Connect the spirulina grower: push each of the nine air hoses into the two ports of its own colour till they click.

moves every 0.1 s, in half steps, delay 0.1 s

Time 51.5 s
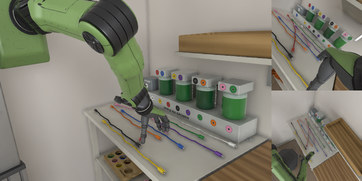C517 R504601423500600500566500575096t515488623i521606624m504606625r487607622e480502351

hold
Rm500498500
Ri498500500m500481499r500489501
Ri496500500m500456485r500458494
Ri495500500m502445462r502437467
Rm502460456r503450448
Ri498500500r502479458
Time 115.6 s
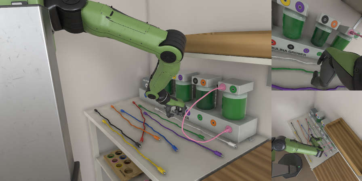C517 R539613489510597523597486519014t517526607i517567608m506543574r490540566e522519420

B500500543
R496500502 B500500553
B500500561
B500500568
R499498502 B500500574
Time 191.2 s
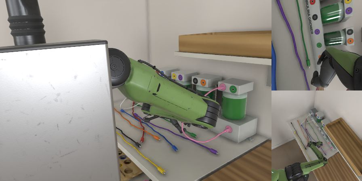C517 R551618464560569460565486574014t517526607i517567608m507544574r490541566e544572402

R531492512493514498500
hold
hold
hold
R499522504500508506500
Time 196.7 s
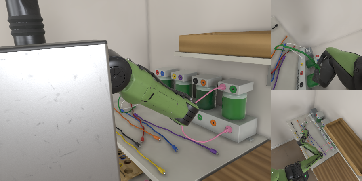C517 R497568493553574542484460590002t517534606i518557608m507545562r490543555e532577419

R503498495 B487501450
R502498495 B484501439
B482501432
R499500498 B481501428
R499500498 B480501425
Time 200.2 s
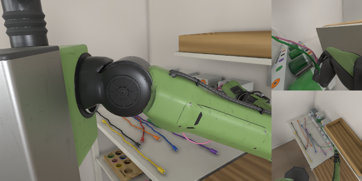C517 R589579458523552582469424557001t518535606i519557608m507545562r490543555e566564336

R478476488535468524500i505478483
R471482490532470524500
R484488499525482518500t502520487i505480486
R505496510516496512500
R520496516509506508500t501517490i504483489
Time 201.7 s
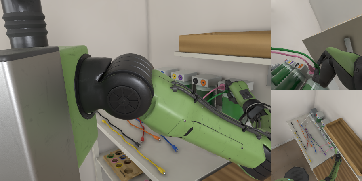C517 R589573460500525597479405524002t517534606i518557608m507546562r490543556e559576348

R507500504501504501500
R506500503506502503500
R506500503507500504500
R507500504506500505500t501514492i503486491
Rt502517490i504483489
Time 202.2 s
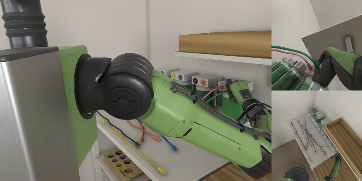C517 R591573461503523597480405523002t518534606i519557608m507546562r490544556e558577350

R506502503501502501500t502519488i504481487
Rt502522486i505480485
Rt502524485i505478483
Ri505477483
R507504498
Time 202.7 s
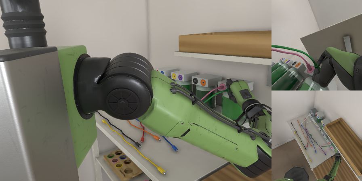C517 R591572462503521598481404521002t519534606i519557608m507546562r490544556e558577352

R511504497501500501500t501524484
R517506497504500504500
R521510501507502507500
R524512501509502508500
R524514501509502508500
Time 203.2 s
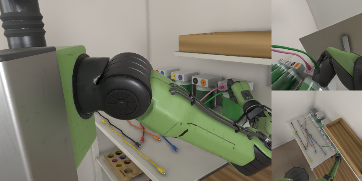C517 R592572462502517599483403517002t519535606i519557608m507546562r490543556e557578354

R523514499507502507500t501523485i505476481
R521514501504502507500
R516510498499500501500
R508506497491500497500
R504506496491498497500
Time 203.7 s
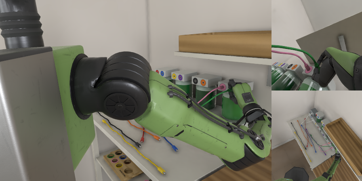C517 R593572462501510599486402510001t520535605i519558608m507546562r490544556e555579359

R503506497
hold
hold
R506504497
R503502500500500500500
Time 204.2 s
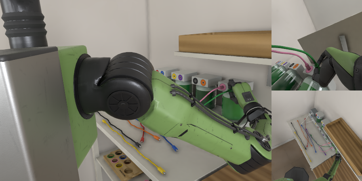C517 R593573462501513599484402513001t519535606i519558609m507546562r490544556e556578356

hold
R503502500
hold
Rt502518490i504481487
Rt500507497i501493496
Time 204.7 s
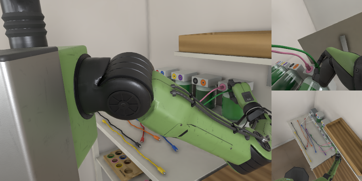C517 R593573462501513599484402513001t519535606i519558609m507546562r490544556e556579356

Rt500499500i500501500
Rt500498500i500502500
Rt500497500i500503500
Rt500495501i500503500
Rt499495500i500505499m500499505r500497503
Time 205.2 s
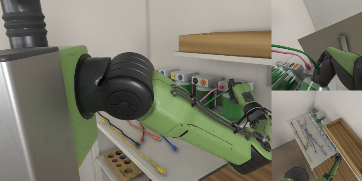C517 R593573462501513599484402513006t519532606i518561609m507546562r490544556e556579356

Rt498498500i499503499m500499506r500498504
R499500499497500500500t498501500m500500506r500498509
R490498493486498495500m499500506r500499508
R480498484476498488500t500501500m499499505r500499507
R473498483474496487500m500499504r500500504
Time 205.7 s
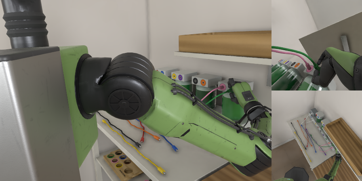C517 R592573461501520598481404520009t517530606i518564608m506544571r490540565e557578353

R473498488480496489500r500500501
R481500496489498495500r500500499
Rm500500501
hold
hold
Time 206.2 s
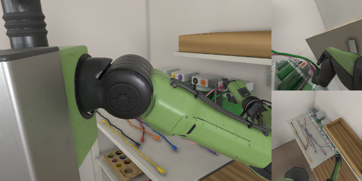C517 R588573459501532595475408531009t518530606i518565608m506543574r490540566e562573344

hold
hold
R499500499
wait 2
R500500500494502497500t500504500i501496500
R500500503491506495500t500505500i501495500
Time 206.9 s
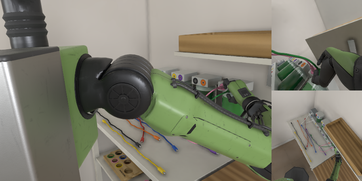C517 R588574459501532595475408531009t518530606i518564608m506543574r490540566e562573344

Ri501495500
Ri500495500
R501500501i500495500
R501500501501500501500t500501500i500495500
Rt500502500i501495500
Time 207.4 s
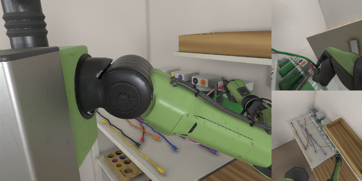C517 R588574459504535593474410535000t518535606i518556608m506543574r490540566e563571342

R503500500501500501500t500503500i500499500
R511500502506502505500t500501499i501497498
R519502506512502508500t500505497i501494496m500500497r500500497
R523506508513502509500t500507496i501491495
R526510508513504509500t500508496i501491496m500500497r500500497
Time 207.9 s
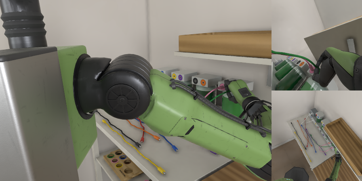C517 R589573460502529596477407529000t519535606i519555608m506544573r490540565e561574345

R534516507513504509500m500500497r500500497
R538520506510504510500m500500497r500500497
R537520505504504507500m500500497r500500497
R531520505
Rm500500497r500501497
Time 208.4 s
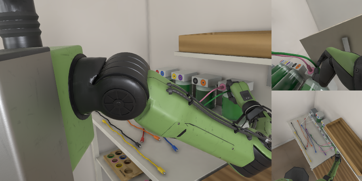C517 R590573460501519598483403518000t519536605i519555607m507544568r490540560e557578353

hold
R527518503m500500497r500501498
R517512499489502498500
R506504497483500492500m500501498r500501499
R498500496481500491500
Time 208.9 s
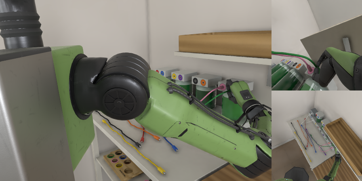C517 R590572460501523597480405522000t519536606i519555607m507544564r490541557e558577351

R493498496483500492500
R491498497489500495500m500501499r500501499
R493498499494500497500
R497498500
R500500500501500501500t501509496
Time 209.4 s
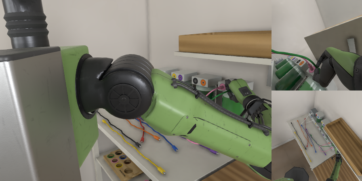C517 R590573460504533594476408532000t517535607i519554609m507545563r490543556e562572344

Rt501505497i501496496m500499503r500499502
Rt500498500i499506498m500498507r500499505
Rt500492500i499512499m500498509r500497507
Rt500491500i499513500m500500505r500498507
Ri499508501m500500502r500499505
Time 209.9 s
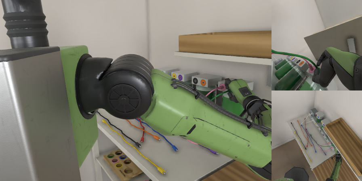C517 R590573460503532595477408531007t517531606i518562607m507543571r490540562e561573345

Rm500500503r500500503
hold
R501500499
R503496491500496500500
R502492480499492499500
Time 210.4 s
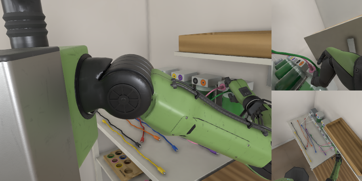C517 R590573459503532595477408531014t518526606i517568608m507543574r490540566e562573345

R498490470497486497500
R490490464499480499500
R468496459500470500500
R441500455501460501500
R423508450500456506500
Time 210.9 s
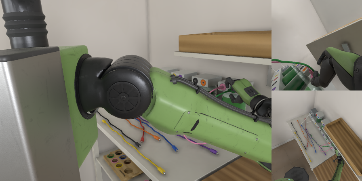C517 R585571451485533593470409527014t518526606i517568608m507543574r490540566e564568341

R422514446499456507500
R445518448496464507500
R465516453493472504500
R456520456492472506500
R436522454493470507500
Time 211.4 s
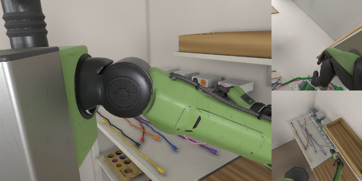C517 R569575437454534582467408520014t518526606i517568608m507543574r490540566e565566336

R425518454497468506500
R424508456501468501500
R424488461511468494500
R428468468519470488500
R440462476521474484500
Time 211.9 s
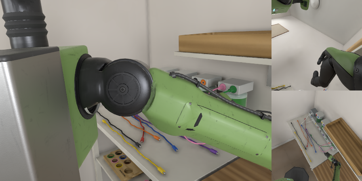C517 R548576426433532567463407507014t518526606i517568608m507543574r490540566e565565331

R456468483518482484500
R476482491511490491500
hold
R499498499
hold
hold
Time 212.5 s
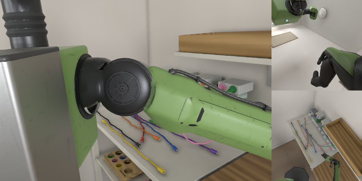C517 R540571423429531563455411493014t518526606i517568608m507543574r490540566e567561331

hold
R500496500
R500482500e500482500
R500464500e500464500
R499452499e500452500
R499452499e500454500
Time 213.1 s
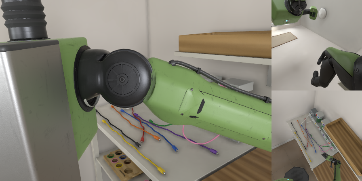C517 R541566423429531563455411493014t518526606i517568608m507543574r490540566e567557331

R499458499e500456500
R500470500e500468500
hold
R500498500
hold
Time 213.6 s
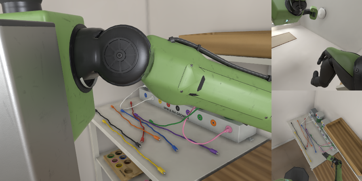C517 R540558423429531563455411493014t518526606i517568608m507543574r490540566e567547331

hold
hold
hold
B499500506
B498500517
B496500530
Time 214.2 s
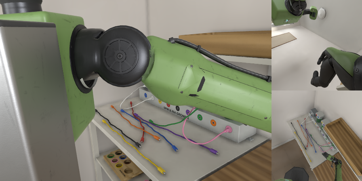C517 R540558423428531562456411493014t518526606i517568608m507543574r490540566e567548332

R496498501 B495500541
B494500550
B493500559
B491499566
B490499572
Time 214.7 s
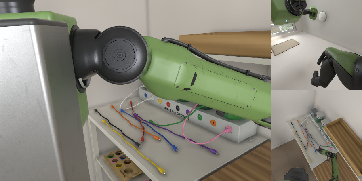C517 R521558436418531548458411485014t518526606i517568608m507543574r490540566e565548348

R497498499 B490499576
B490499579
B490499580
B490499579
B490499576
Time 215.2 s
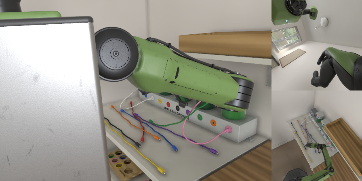C517 R487558448408531523464411473014t518526606i517568608m507543574r490540566e554548376

B491499572
B492499566
B493499559
B494499550
R502500500 B495499540
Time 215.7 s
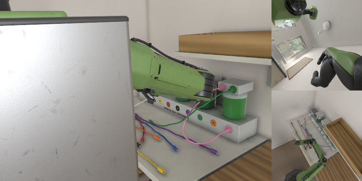C517 R456558450405531499471411465014t518526606i517568608m507543574r490540566e538548398

B496500530
B498500518
R502500500
B507500496
B517499486
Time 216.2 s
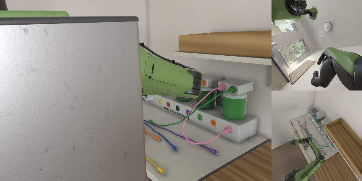C517 R447558449405531492474411463014t518526606i517568608m507543574r490540566e531548405

R498502502 B529499477
B539499471
B548498464
R498502504 B556498455
B562497450
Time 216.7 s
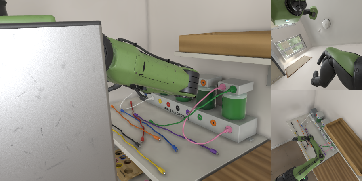C517 R451558464405531504470411466014t518526606i517568608m507543574r490540566e530548409

R502500502 B566497447
B567497444
B567497445
B565497445
R501500497 B561497449
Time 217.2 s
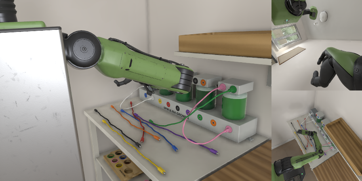C517 R462558490408531522464411473014t518526606i517568608m507543574r490540566e529548420

B555497453
B546498461
B537498470
B527499479
B516499488
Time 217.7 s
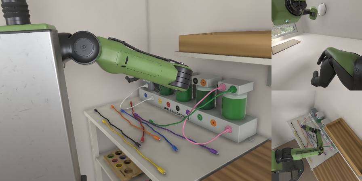C517 R475558507412531536460411479014t518526606i517568608m507543574r490540566e529548429

R498496496
hold
hold
R499500498
hold
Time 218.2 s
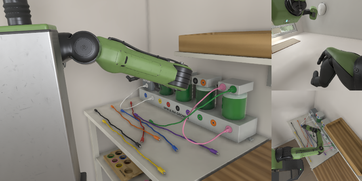C517 R475558508412531537460411479014t518526606i517568608m507543574r490540566e529548431

hold
hold
hold
R497514511488508500500 B500500500
R495530525473516501500
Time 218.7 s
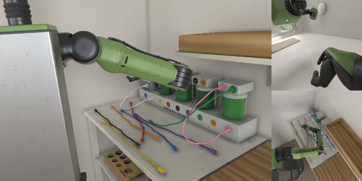C517 R475558509413531537460411480014t518526606i517568608m507543574r490540566e530548430

R496550534459526500500
R499564539450532500500
R503572539445536500500
R507576535445538500500
R514580531448538501500
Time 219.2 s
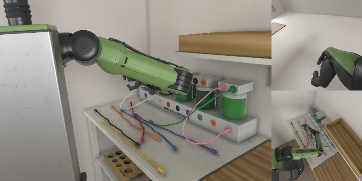C517 R476574518423548542462412529014t518526606i517568608m507543574r490540566e529551426

R520580523449540503500
R526582518449540503500
R531582511450542504500
R535580506453544505500
R535576502453546505500
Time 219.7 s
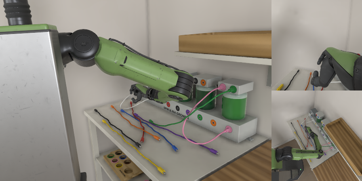C517 R483597523437565541485437576014t518526606i517568608m507543574r490540566e529553421

R538574495455548504500
R540568490457550505500
R542562484461552508500
R541554480464554506500
R539544476467556506500
